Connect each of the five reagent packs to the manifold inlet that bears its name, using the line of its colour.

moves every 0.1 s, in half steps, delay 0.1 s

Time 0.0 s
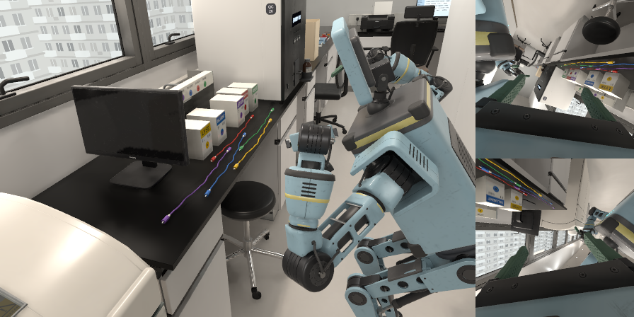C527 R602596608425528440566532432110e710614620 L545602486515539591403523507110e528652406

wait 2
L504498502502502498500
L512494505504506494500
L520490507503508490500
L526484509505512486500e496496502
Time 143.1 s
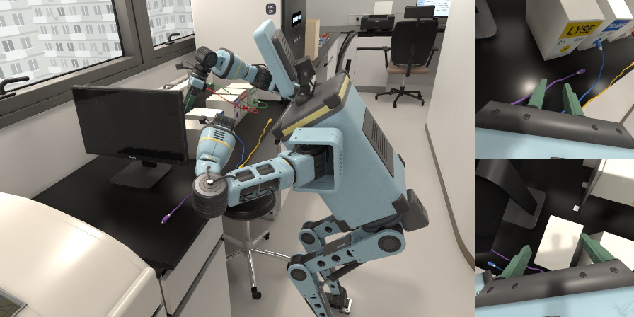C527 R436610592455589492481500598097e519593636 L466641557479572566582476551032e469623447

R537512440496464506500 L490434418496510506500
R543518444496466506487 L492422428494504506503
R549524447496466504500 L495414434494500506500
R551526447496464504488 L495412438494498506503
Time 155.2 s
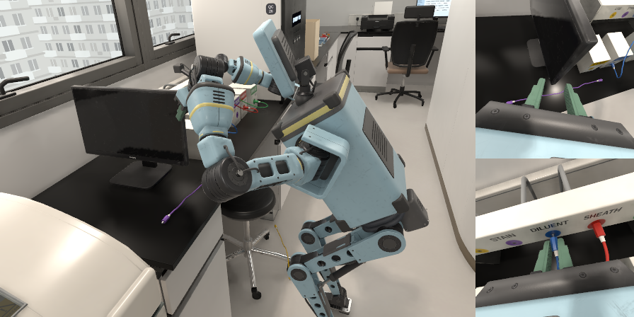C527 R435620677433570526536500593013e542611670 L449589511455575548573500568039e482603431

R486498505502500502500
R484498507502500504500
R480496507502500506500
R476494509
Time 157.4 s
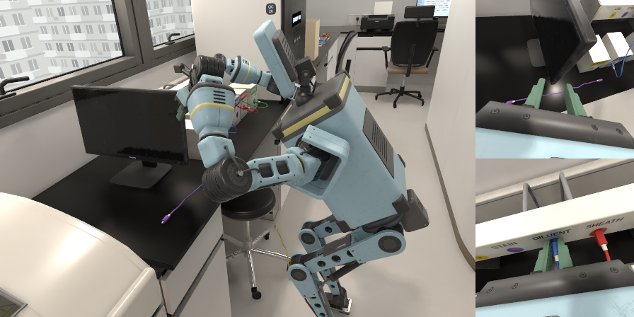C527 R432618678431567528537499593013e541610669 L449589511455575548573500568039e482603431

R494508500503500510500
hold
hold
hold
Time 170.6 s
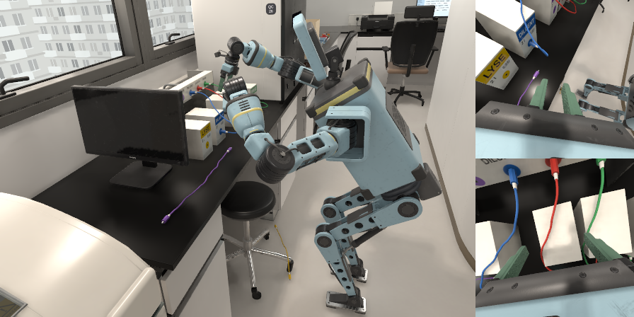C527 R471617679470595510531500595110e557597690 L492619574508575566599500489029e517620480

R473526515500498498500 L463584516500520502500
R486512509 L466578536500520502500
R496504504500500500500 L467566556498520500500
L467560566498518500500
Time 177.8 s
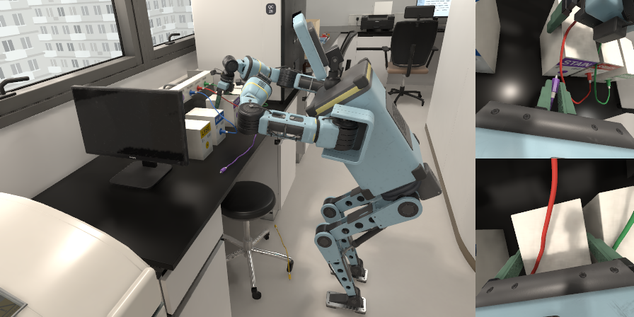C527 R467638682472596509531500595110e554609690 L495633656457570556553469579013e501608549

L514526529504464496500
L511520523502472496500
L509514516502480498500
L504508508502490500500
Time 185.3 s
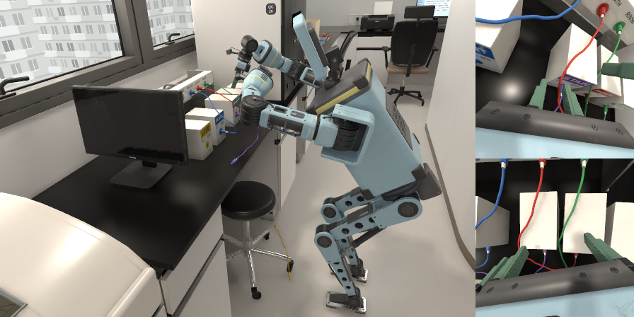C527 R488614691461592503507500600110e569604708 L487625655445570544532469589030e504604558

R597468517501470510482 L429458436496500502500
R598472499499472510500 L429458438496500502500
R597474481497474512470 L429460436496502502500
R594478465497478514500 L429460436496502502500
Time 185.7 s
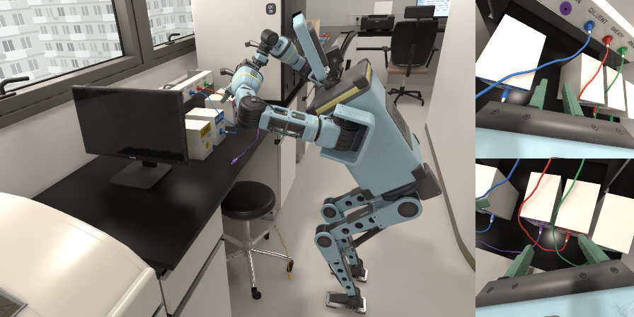C527 R509607692453588494486499599080e586607722 L471616641444571543533472590030e502601545

R590482449497480514472 L431460435496502502500e500484460
R585490436495478514500 L431458435496500502500e502484464
R578496426493476516494e547510520 L432462431496500502500e502488464
R568502414493474514500e537510514 L440474423494498500500e502494460
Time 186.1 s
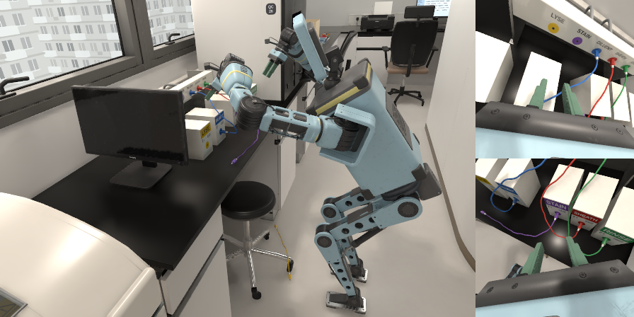C527 R528604681444581483470499595040e599611728 L456607627444572541535475590030e501598536

R557508407491474514500 L449484412494496502500e503498446
R549512409491474512500 L467504404494492502500
R542512418493476510500 L483520401494490502500
R531510438494482508500 L495532400494488502500
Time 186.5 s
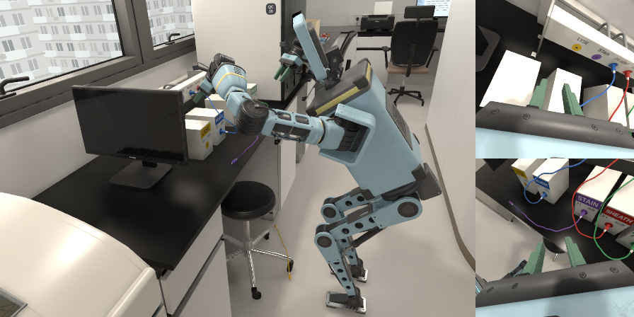C527 R539605664440574470455500590040e605613730 L447605610442572537532479592030e502598524

R518506461496488506500 L501536400494486500500
R509502482 L505538400494486500500e520518419
L505536402494488500500
L507534402494486500500
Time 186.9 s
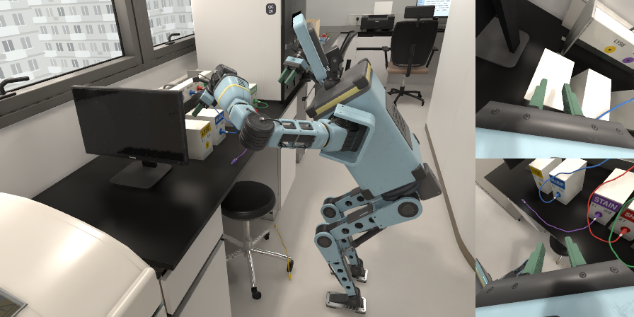C527 R544606655440570463447500585040e604614730 L446613585437573527523484596030e505603506

L511532401494484500497
L523520401492480500500
L539508404492476500500
L556492413492472500500e534490454
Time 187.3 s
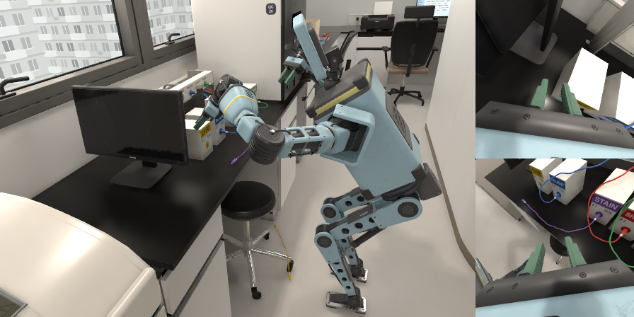C527 R544606655440570463447500585040e604614730 L450619563434573514509489599027e511608490

L566480423490470499500e530482464
L575470430490468499500e525482473
L577468436492466498500e519480483
L573466440492468498500
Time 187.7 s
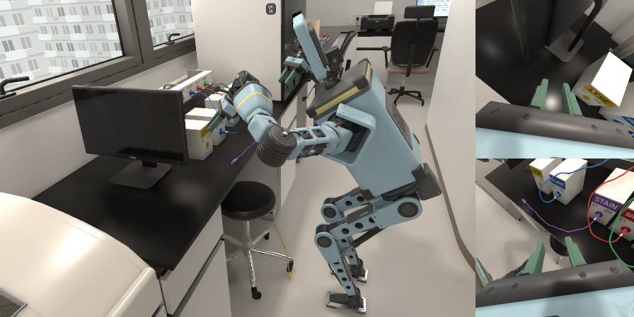C527 R544606655440570463447500585040e604614730 L465614546432573494486495599027e518606481

L565470447492472498500e519476485
L546478462494480498500e521470487
L529486477498488498500e520472491
L513494489498494498500e510482497
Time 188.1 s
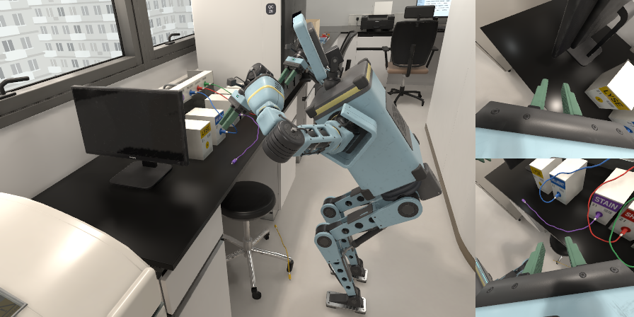C527 R544606655440570463447500585040e604614730 L477609536435573479469500595027e522601478

Le502494500
hold
hold
hold
B500497500
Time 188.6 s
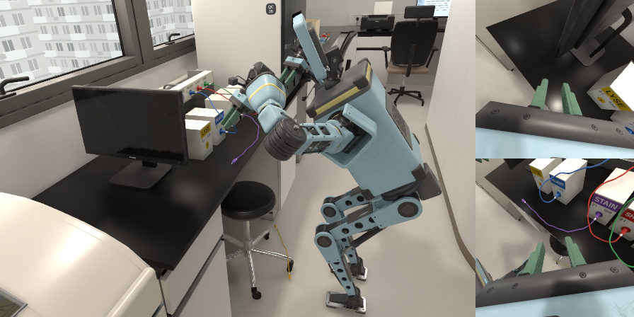C527 R544606655440570463447500585040e604614730 L478608535436573477468501595027e524599477

B501492500
B503487500
B504482500
B504477500
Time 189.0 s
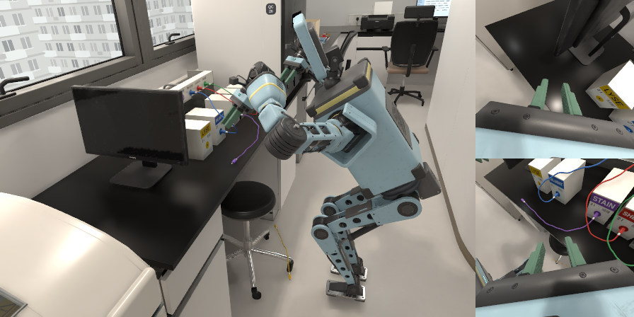C527 R544606657440571463447500585040e605614733 L479608537436573478468501595027e524599480

B504473500
B505469499
B506467499
B506465500
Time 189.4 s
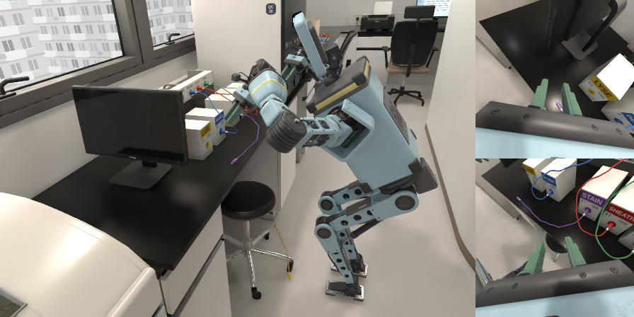C527 R546606667440571463447500585040e607614745 L480608547436573478468501595027e526599492

B506464500
B506464500
B506465500
B506467500
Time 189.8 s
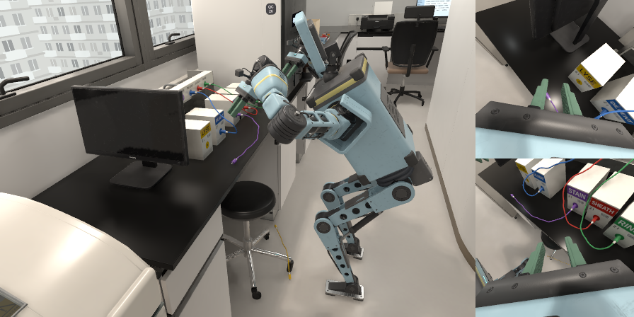C527 R550606685440570463447500585040e610614760 L484608565436573478468501595027e529599507

B506469499
B505472499
B504476500
B503481500
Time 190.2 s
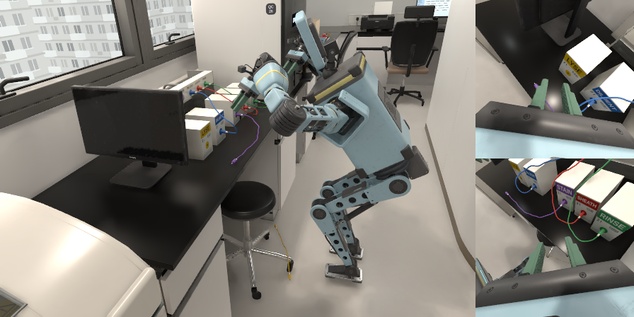C527 R553606699440570463448500585040e613614774 L486608579436573478468501595027e532599521

B503486500
B502491500
hold
hold
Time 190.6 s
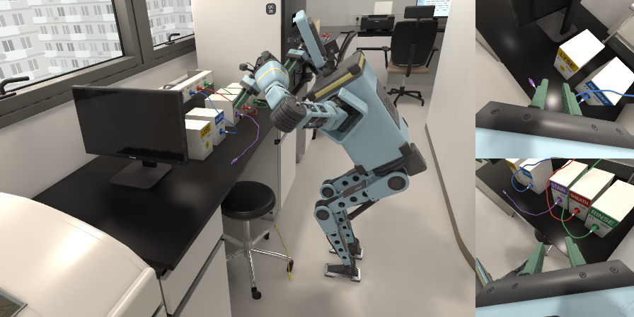C527 R554606705440570463448500585040e614614781 L488608586436573478468501595027e533599528

hold
hold
hold
L498510494500494500500
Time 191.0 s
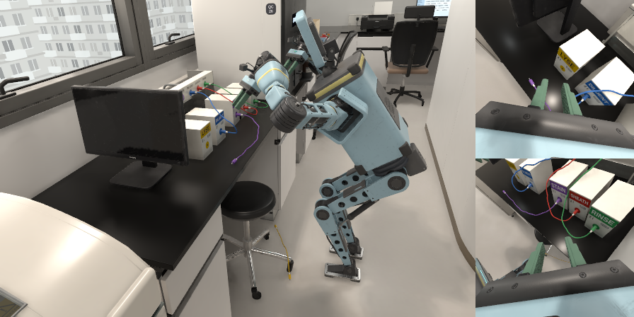C527 R554606705440570463448500585040e614614781 L488608586436573478468501595027e533599528

L497522486500486500500e506498494
L495538478500478500500e508494496
L492550470498470502500e508496494
L492558466498466502500e504498498
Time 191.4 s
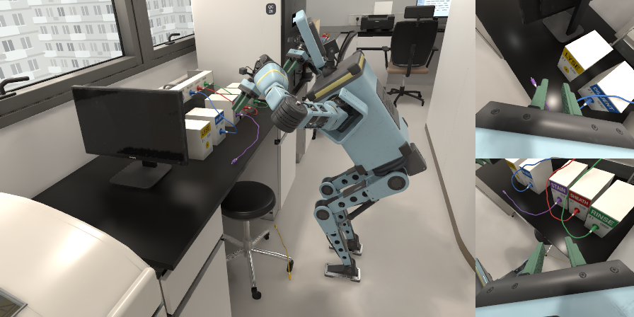C527 R554606706440570463448500585040e614614781 L487613583438573471459501591027e534598527

L494558466500464502500e502498500
L494556468500466500500e500496502
L494556468498466500500e496498504
L494556468498466502500e492504506
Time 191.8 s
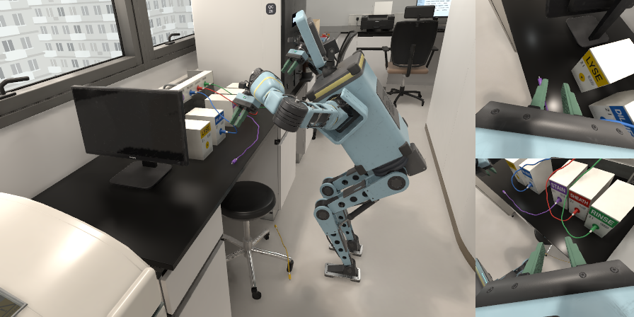C527 R554606706440570463448500585040e614614781 L485626576447572456436501577027e535598527

L494558468500466502500e492504506
L494558468500466500500e490506508
L494558470500466500500e488508509
L497564476500472500500
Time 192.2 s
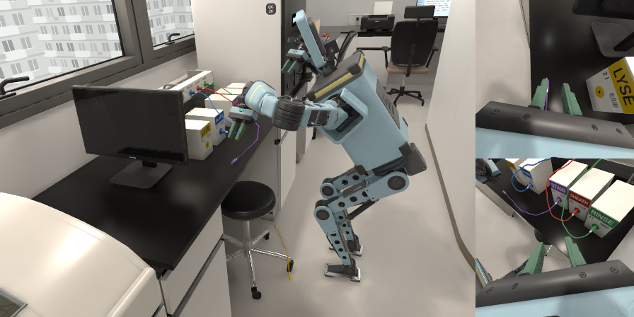C527 R554606706440570463448500585040e614614781 L484638569460571443418500558027e533599528

L497566482498480502500
L499554490498490500500
L500532498500496500500
L500514500
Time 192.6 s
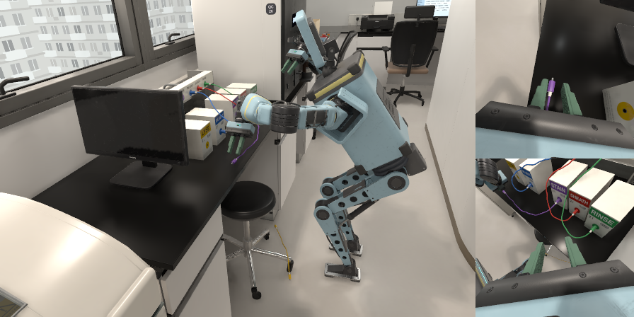C527 R554606706440571463448500585040e615614781 L483652565469570436410501544027e530603530

hold
hold
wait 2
L500502498
L500504494
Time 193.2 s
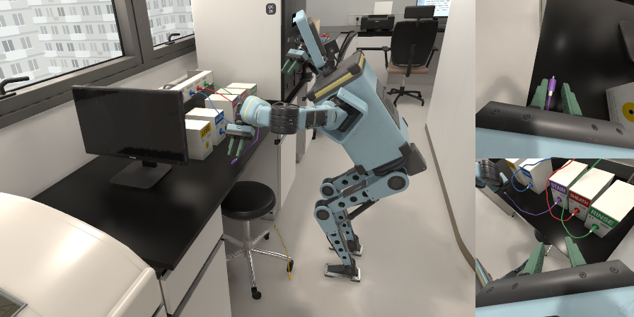C527 R554606706440570463448500585040e615614781 L483653565469571436410500543027e530604530

L500506492
L500508492500502500500
L502510494e504514492
L502510494e504514492
